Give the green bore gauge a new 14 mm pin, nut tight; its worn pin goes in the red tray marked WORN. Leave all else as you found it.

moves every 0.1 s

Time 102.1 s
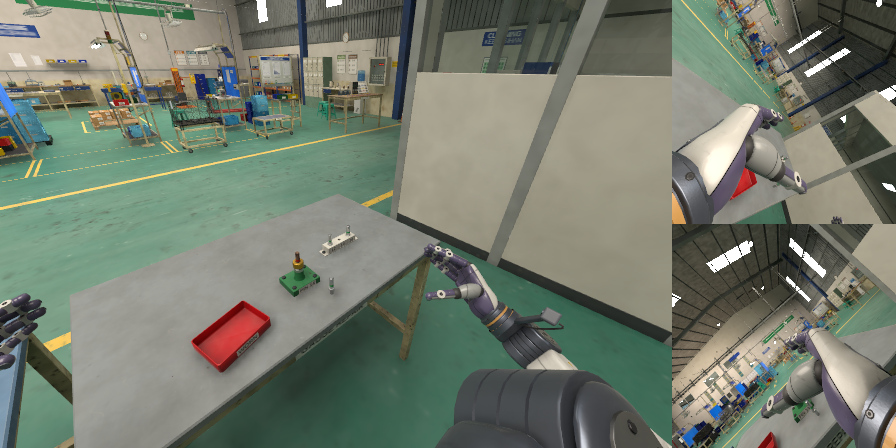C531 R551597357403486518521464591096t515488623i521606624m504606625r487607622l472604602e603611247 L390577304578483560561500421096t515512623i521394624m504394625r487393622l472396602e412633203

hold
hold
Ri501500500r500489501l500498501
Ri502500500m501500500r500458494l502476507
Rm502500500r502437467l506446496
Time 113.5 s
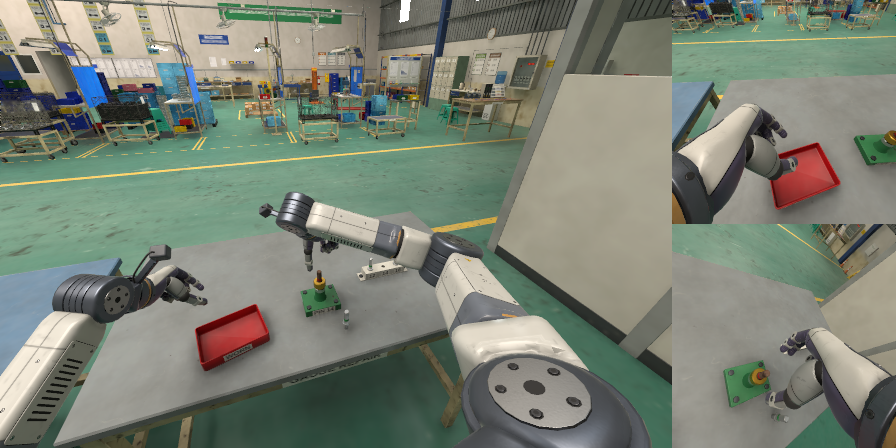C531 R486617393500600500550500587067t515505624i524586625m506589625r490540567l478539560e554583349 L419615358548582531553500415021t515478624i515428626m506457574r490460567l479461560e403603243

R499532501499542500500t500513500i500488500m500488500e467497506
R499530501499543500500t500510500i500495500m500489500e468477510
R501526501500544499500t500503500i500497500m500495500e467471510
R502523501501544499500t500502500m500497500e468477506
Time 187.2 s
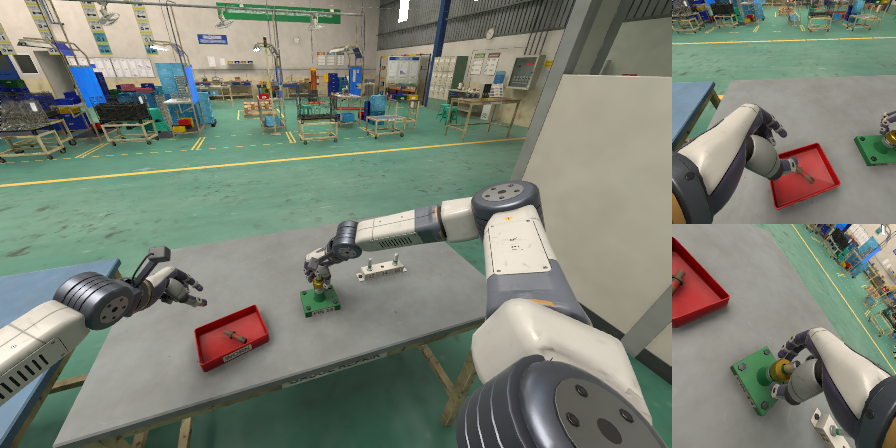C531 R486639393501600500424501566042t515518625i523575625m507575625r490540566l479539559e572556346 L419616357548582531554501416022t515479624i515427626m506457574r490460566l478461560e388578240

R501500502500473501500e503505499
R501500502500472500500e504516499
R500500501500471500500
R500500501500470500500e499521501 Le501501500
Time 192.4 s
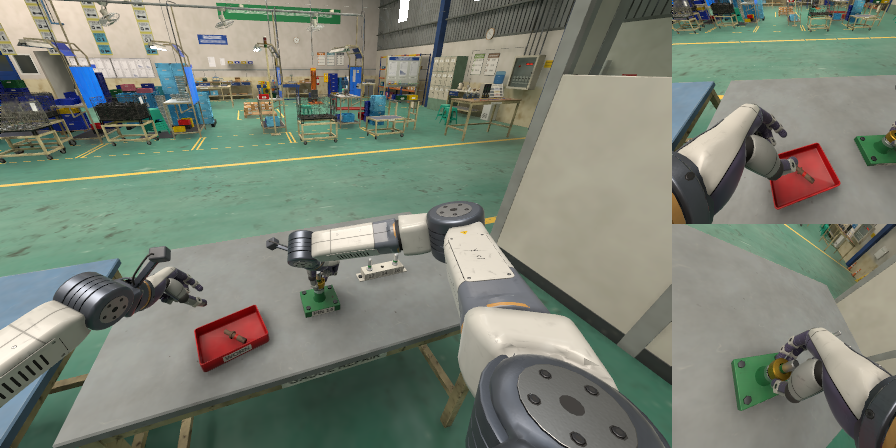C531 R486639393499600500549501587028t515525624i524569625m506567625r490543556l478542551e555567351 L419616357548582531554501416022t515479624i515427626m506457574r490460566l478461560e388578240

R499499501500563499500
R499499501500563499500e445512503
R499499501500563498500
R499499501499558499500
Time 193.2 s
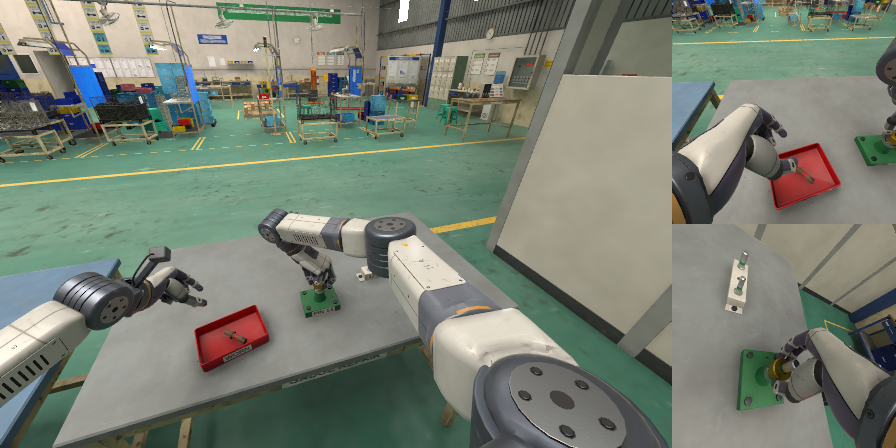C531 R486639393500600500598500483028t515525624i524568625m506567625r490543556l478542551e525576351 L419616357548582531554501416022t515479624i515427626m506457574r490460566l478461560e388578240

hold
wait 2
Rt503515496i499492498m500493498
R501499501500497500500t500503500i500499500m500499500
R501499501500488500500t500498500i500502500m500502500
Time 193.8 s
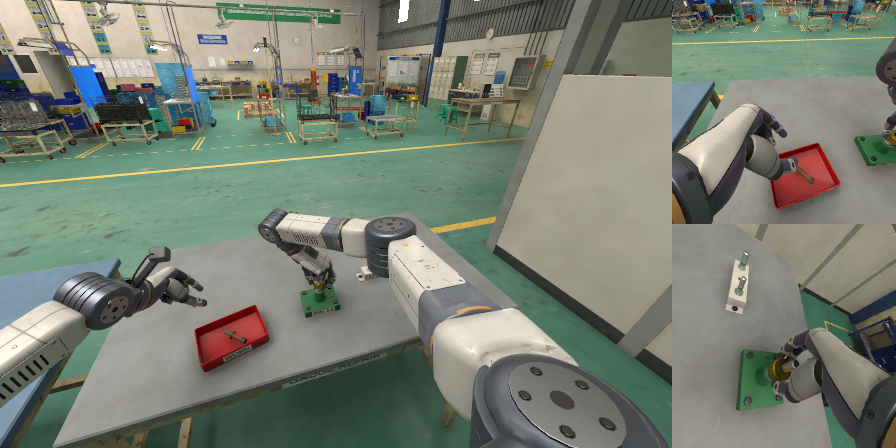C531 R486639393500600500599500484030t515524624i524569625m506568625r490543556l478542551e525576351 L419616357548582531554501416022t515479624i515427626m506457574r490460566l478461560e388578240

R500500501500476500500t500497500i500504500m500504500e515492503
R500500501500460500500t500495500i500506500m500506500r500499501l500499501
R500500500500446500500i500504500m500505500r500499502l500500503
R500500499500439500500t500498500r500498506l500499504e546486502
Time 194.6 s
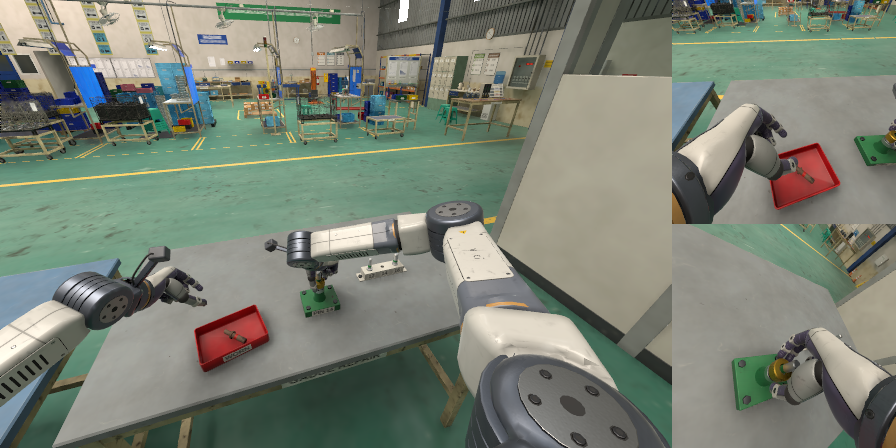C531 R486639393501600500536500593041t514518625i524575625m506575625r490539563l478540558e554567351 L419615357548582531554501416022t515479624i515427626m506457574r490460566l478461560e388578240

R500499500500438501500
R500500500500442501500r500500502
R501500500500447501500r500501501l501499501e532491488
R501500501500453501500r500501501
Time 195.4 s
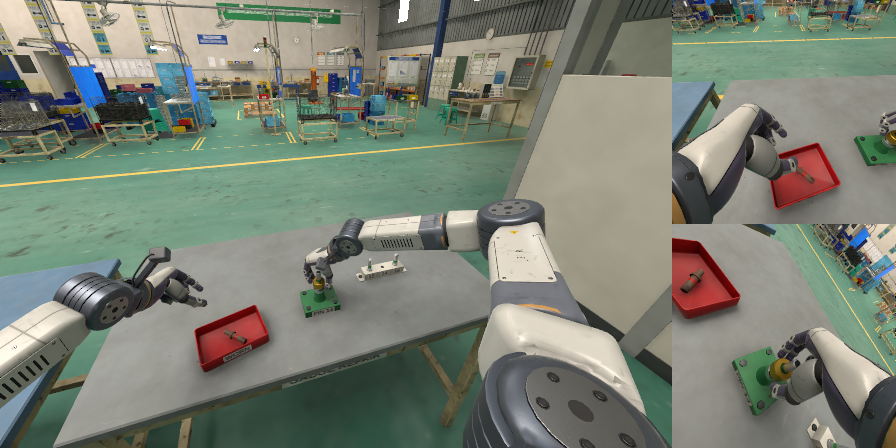C531 R486640393501600500416501554041t514518625i524575625m506575625r490540566l479539560e575563345 L419616357548582531554501416022t515479624i515427626m506457574r490460566l478461560e388579240

R500500501500469500500
R500500501500469500500
R499499501500468500500e491514503
R499499500500463501500e485523505
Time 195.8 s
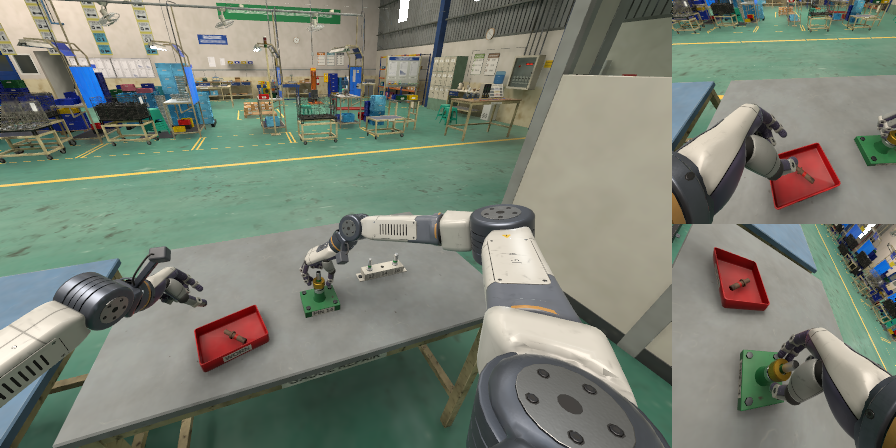C531 R486639394501600500402501520041t514518625i524575625m506575625r490540566l479539560e572566346 L419616357548582531554501416022t515479624i515427626m506457574r490460566l478461560e388578240

R500500500500455500500
R501501500500447500500
R499501500500441500500
R499501500500438500500
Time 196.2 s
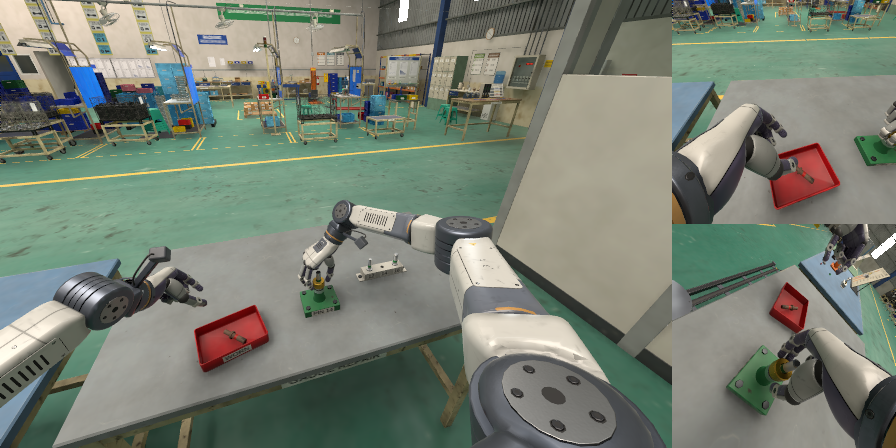C531 R486640393500600500417500444041t514518625i524575625m506575625r490540566l479539560e558574350 L419616357548582531554501416022t515479624i515427626m506457574r490460566l478461560e388578240

R499501499500436500500
R499500500500436499500
R499499500501436498500
R500498500501441498500
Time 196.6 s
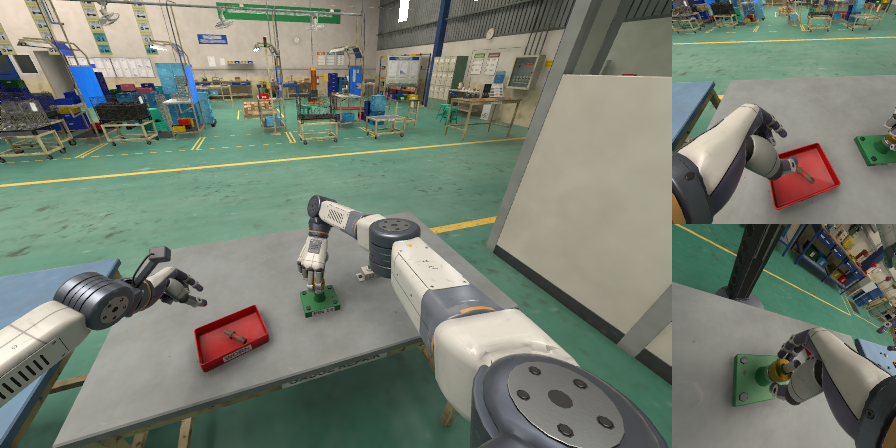C531 R486640393498600500489500401041t514518625i524575625m506575625r490540566l479539560e527576351 L419616357548582531554501416022t515479624i515427626m506457574r490460566l478461560e388578240

R500497500501452498500
R501497500501466498500
R502498501501482498500
hold
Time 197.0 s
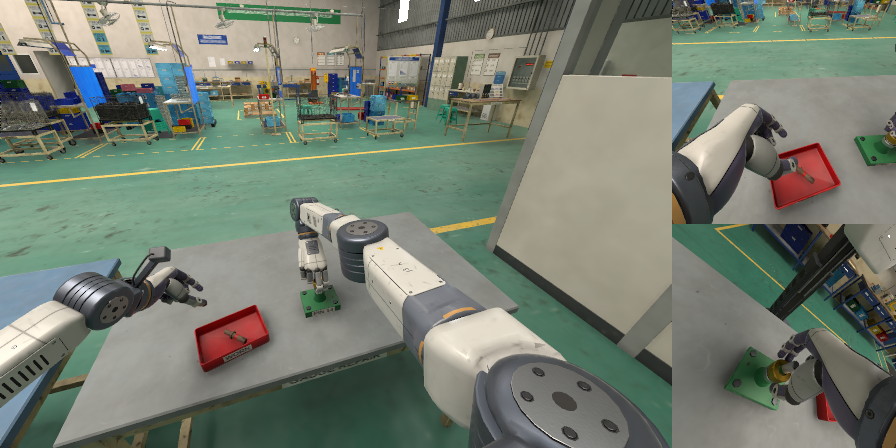C531 R486639393499600500528500404041t514518625i524575625m506575625r490540566l479539560e512575348 L419616357548582531554501416022t515479624i515427626m506457574r490460566l478461560e388578240

hold
hold
Rt501503500i500498500m500498500
Rt501506500i500495500m500495500
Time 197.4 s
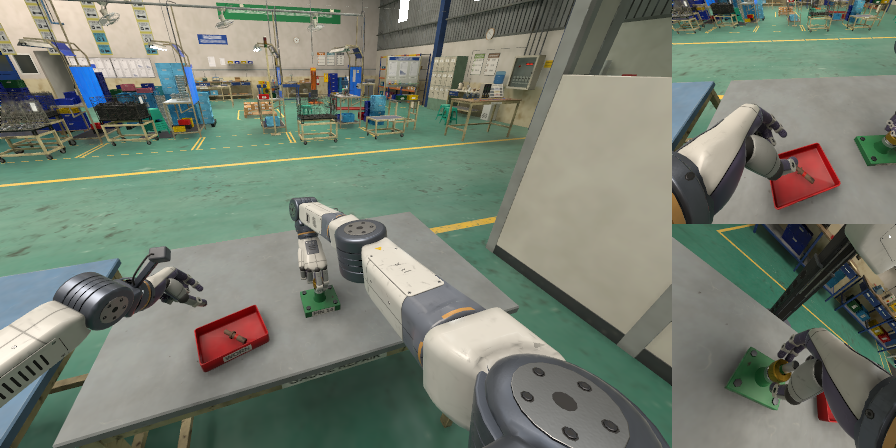C531 R486639393500600500529500404039t515520625i524573625m506574625r490540566l479539560e511575348 L419616357548582531554501416022t515479624i515427626m506457574r490460566l478461560e388578240

R500500500500501499500m500495500
Rt500502500i500495500m500495500
R499500500500502499500t500499500i500495500m500495500
R500500500501504500500i500495500m500495500
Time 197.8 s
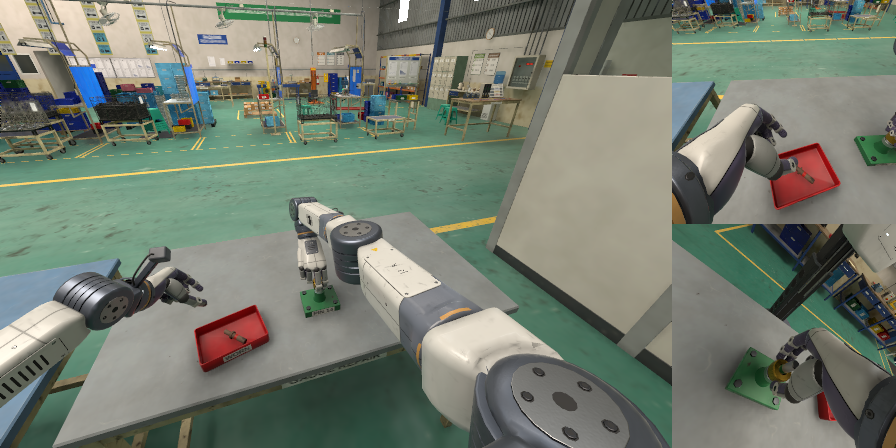C531 R486639393501600500528500404032t515521625i524569626m506569626r490540566l479539560e509575347 L419616357548582531554501416022t515479624i515427626m506457574r490460566l478461560e388578240

R500500500501513500500t500506499i499498499m500498499
R501501501500524501500t501516496i498494498m500494497r500500498l500500498
R500501502500540501500t502525493i498490497m500490496r500500497e542498510
R500501501500554500500t503526492i498487496m500488495r500500497l501500497
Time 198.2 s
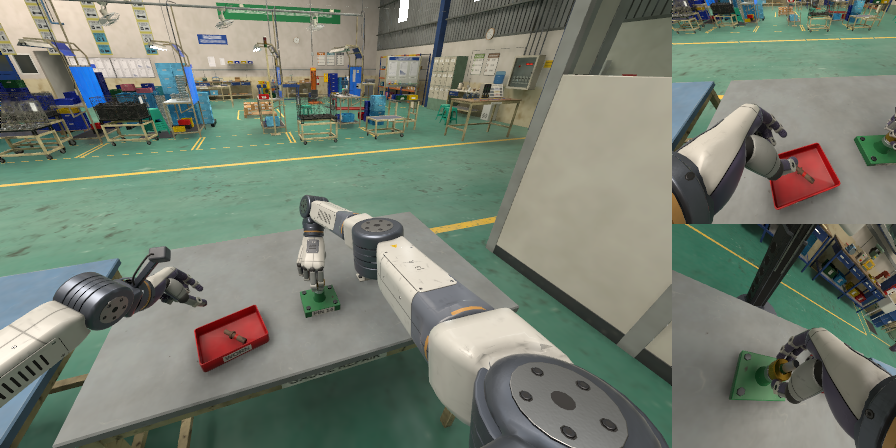C531 R486639394501600501487501401029t515524624i524568625m506568625r490540563l479539558e519575350 L419616357548582531554501416022t515479624i515427626m506457574r490460566l478461560e388578240

R501500500500562500500t503524493r500500497e585497508
R501500500500564501500r500500497l501501497
R501500500500564502500m499488496r500500497
R501500500501563502500r500500497l500500498e576494487
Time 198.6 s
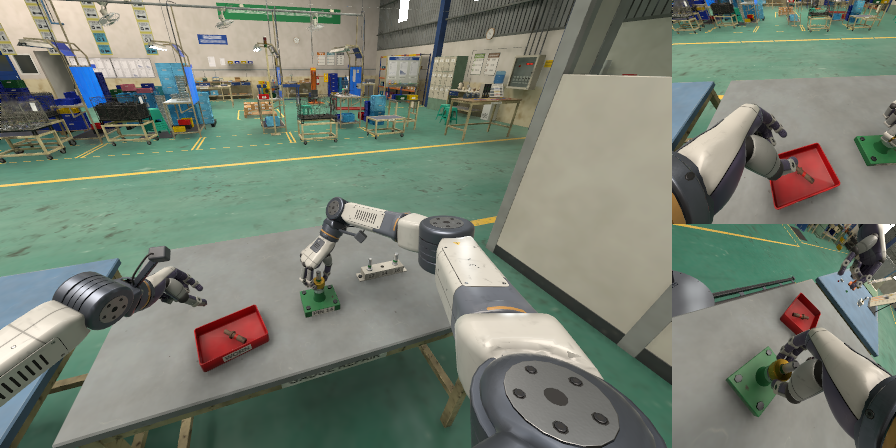C531 R485639393502600500416501445029t514524624i524568625m506568625r490540560l479540555e551574351 L419615357548582531554501416022t515479624i515427626m506457574r490460566l478461560e388578240

R501499500501557501500r500501497l500500498
R500499500501552501500e545483488
R500500500500547502500l500501498
R501500500501541502500r499501499
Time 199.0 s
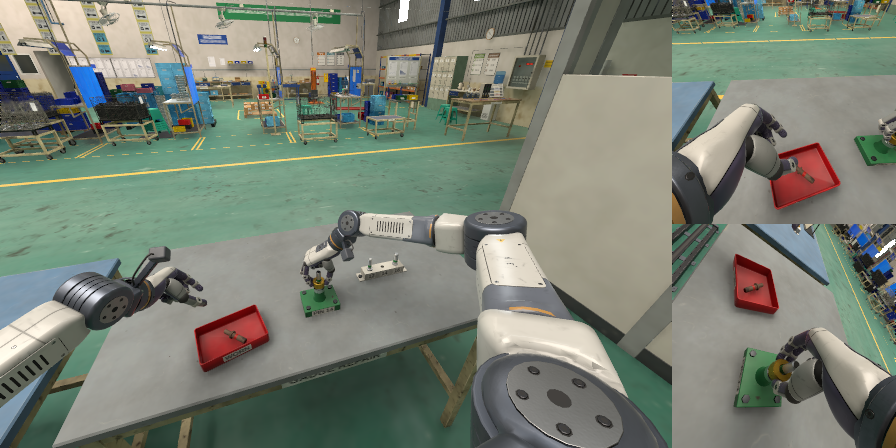C531 R486639394501600500401501511029t514524624i524568625m506567625r491541557l479540552e570569346 L419616357548582531554501416022t515479624i515427626m506457574r490460566l478461560e388578240

R501500500501536501500
R500500499500534500500
R500500499500533500500r500501499l500501499
R500500499500533500500e503492499
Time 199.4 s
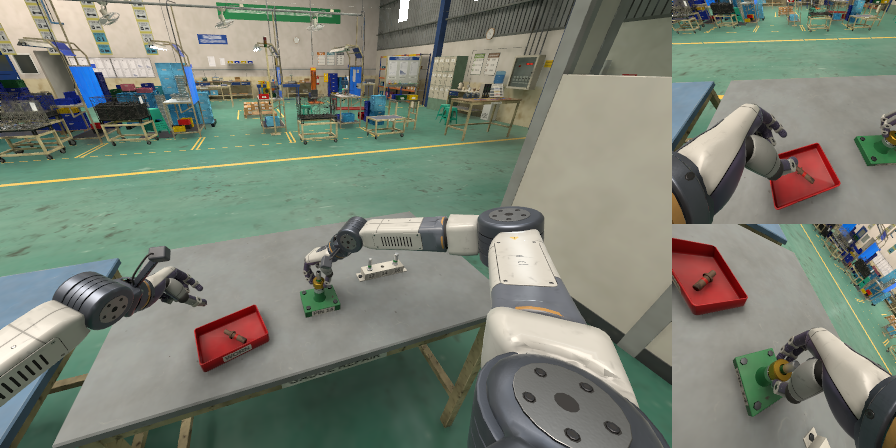C531 R486639393501600500416500555028t514524624i524568625m506568625r490542556l478541551e575566344 L419616357548582531554501416022t515479624i515427626m506457574r490460566l478461560e388578240

R500500499500533500500
R500500499500534500500
R500500499500539500500
R500500499500546500500
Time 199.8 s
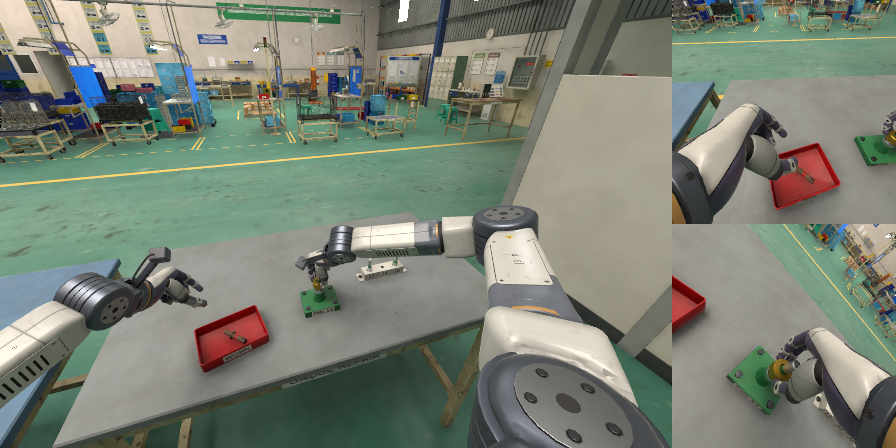C531 R486640393500600500446500584028t514524624i524568625m506568625r490542556l478541551e574566345 L419616357548582531554501416022t515479624i515427626m506457574r490460566l478461560e388579240

R500500500501551499500e471504512
R500500500500557499500
R500500500500561499500
R500500500500564499500e445510513
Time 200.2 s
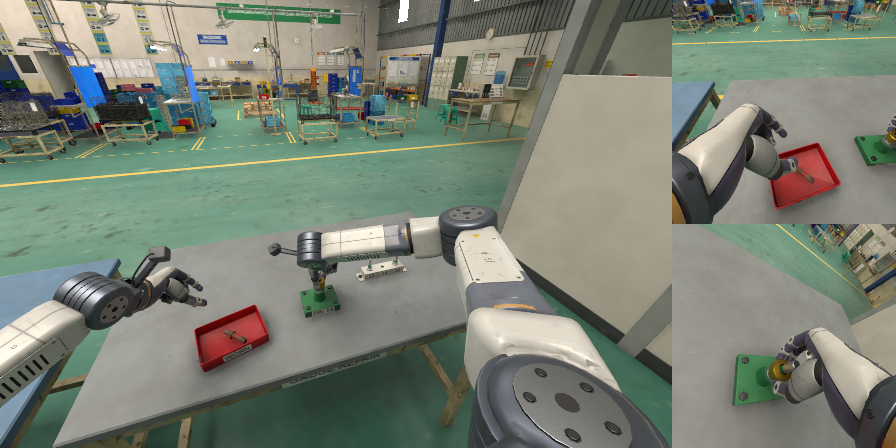C531 R486639394499600500528500596029t514524624i524567625m506568625r490542556l478541551e560569350 L419616357548582531554501416022t515479624i515427626m506457574r490460566l478461560e388578240

R499500500500564499500
R499500500500564499500
R500500499499563499500e447513502
R500500499499563499500t505525493i499488497r500501500
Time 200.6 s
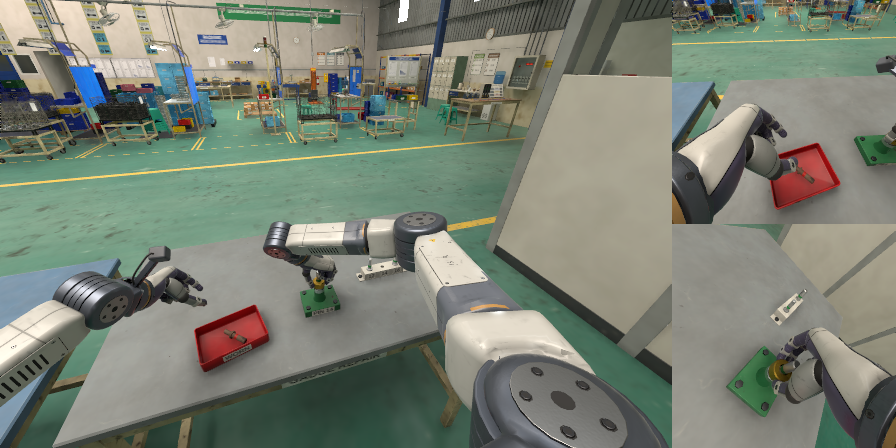C531 R486639394499600501587500550028t513524624i524567625m506568625r490542556l478542551e540573352 L419615357548582531554501416022t515479624i515427626m506457574r490460566l478461560e388578240

R499500499499559499500
R499500499499547499500
R499500499499532499500
R500500499499516500500
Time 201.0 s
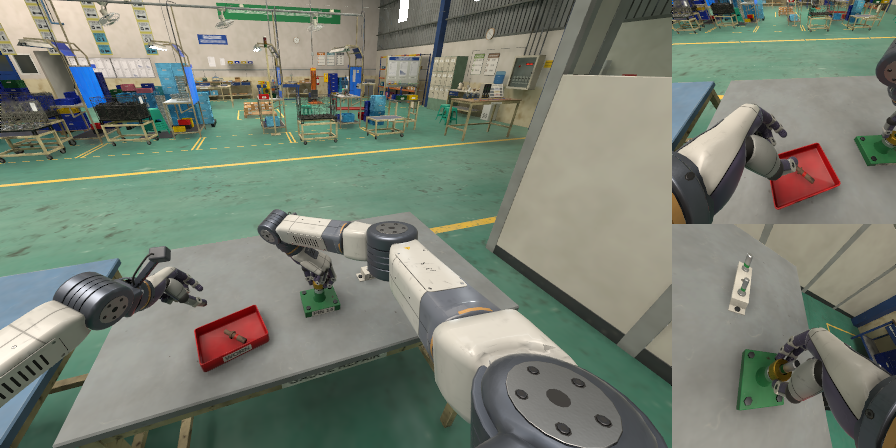C531 R486640394500600501599500487028t513524624i525567625m506568625r490543556l478541551e526578351 L419616357548582531554501416022t515479624i515427626m506457574r490460566l478461560e388578240

Re497497500
R500500500
hold
Rt504521494i498489497m500489496
Rt502509498i499495499m500495498
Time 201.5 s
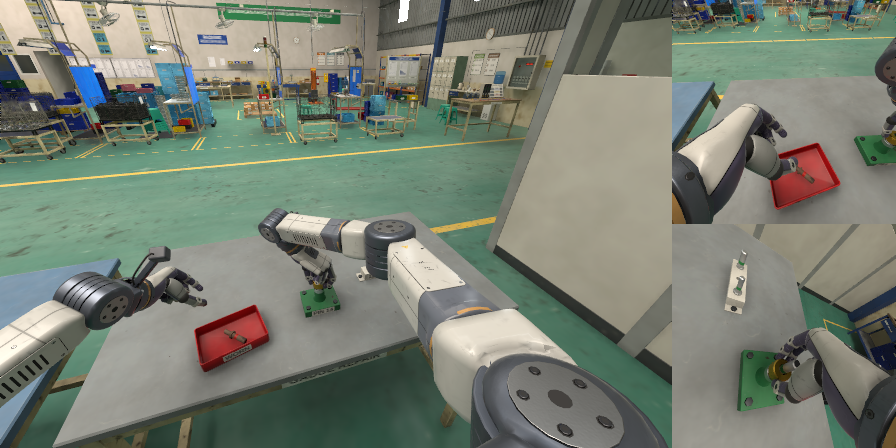C531 R486639393500600500598500482029t514524624i525567625m506568625r490543556l478541551e525577351 L419616357548582531554501416022t515479624i515427626m506457574r490460566l478461560e388578240

R500500500500499500500t500499500i500501500m500501500
R500500500500490500500t500497500i500503500m500503500
R500500500500479500500t500496500i500505500m500504500
R500500500500463500500t500495500i500506500m500506500r500498503l500499501
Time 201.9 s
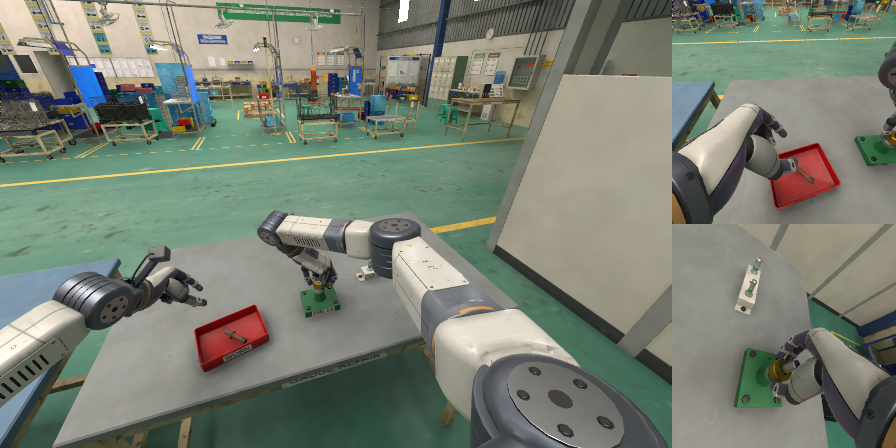C531 R486639393500600500600500501037t514520624i525572625m506572625r490543556l478541551e528576351 L419616357548582531554501416022t515479624i515427626m506457574r490460566l478461560e388578240

R500500500500448500500t501497500i499504500m500504500r500497504l501498505
R500500500500439500500t501499500r500498506e545485503
R500499500500438500500l500499503
R500500499500437500500r500499503l500500502
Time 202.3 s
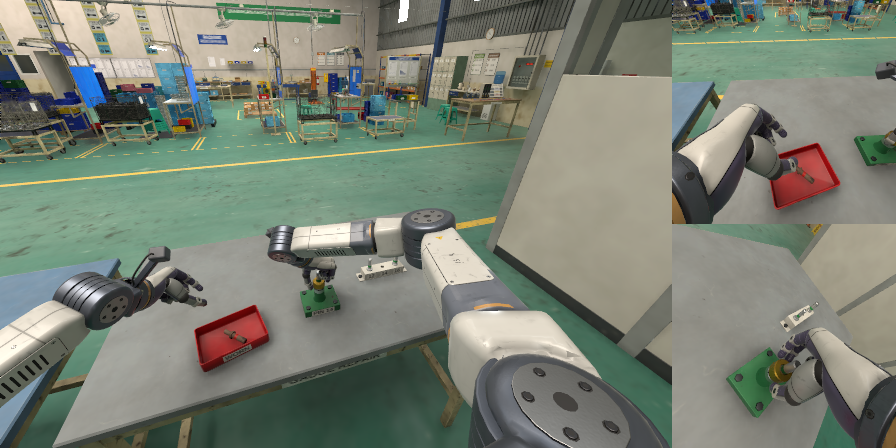C531 R485639394500600500567500574042t515518624i524575625m506575625r490540563l478539556e543572352 L419616357548582531554501416022t515479624i515427626m506457574r490460566l478461560e388578240

R500500499500437500500r500500502l500500502
R501500500500438500500r500500502e553487490
R501500500500438500500r500500502l500500502
R500500500500441500500r500500502
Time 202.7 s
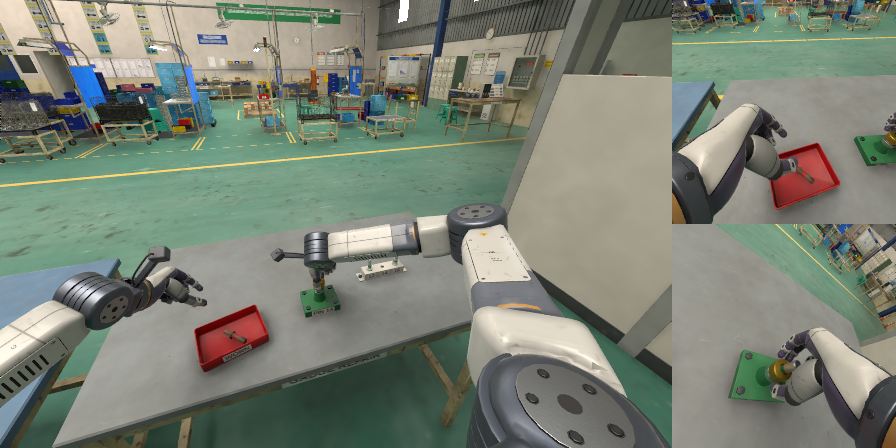C531 R485640393501600500488500599042t515518624i524575625m506575625r490540565l478539559e563567349 L419616357548582531554501416022t515479624i515427626m506457574r490460566l478461560e388578240

R500500500500445501500
R500499501500451501500e525491490
R501500502499459501500
R500499502499465501500
